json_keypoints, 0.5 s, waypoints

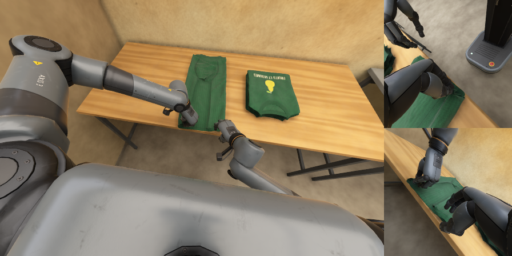R 398 -78 83, 24 10 -97, 90 36 26, 35, tips 16 21 123, 26 72 125, 6 73 125, -15 73 121. L 447 99 37, 10 33 -94, 26 90 35, 0, tips 14 -40 124, 23 -47 124, 6 -53 126, -13 -48 121. Base. Head 9 62. Camera 114 10 641, 46 7 -88, 16 -99 0
{"right": {"points": [369.6, -90.4, 199.1, 373.4, -87.6, 76.1, 423.0, -68.0, 90.4], "thumb": [16.4, 20.7, 123.4], "index": [25.8, 72.2, 124.9], "middle": [5.6, 72.6, 124.8], "ring": [-14.9, 72.6, 120.9]}, "left": {"points": [435.2, 59.2, 149.6, 449.9, 108.1, 40.6, 444.7, 90.1, 33.6], "thumb": [13.6, -40.5, 123.8], "index": [23.5, -47.0, 123.8], "middle": [5.6, -52.8, 125.8], "ring": [-12.6, -47.8, 121.0]}, "base": [0.0, 0.0, 0.000], "head": [0.156, 1.083]}

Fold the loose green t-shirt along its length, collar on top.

{"right": {"points": [369.6, -90.3, 198.8, 373.6, -87.4, 75.8, 423.0, -68.0, 90.2], "thumb": [16.6, 20.8, 123.5], "index": [25.8, 72.2, 124.8], "middle": [5.6, 72.7, 124.8], "ring": [-15.2, 72.7, 120.9]}, "left": {"points": [432.7, 55.4, 144.0, 449.3, 107.1, 36.5, 443.8, 89.4, 29.0], "thumb": [22.9, -81.9, 100.0], "index": [21.6, -24.8, 111.3], "middle": [5.6, -37.4, 118.0], "ring": [-13.1, -47.6, 121.0]}, "base": [-0.2, 0.0, 0.001]}
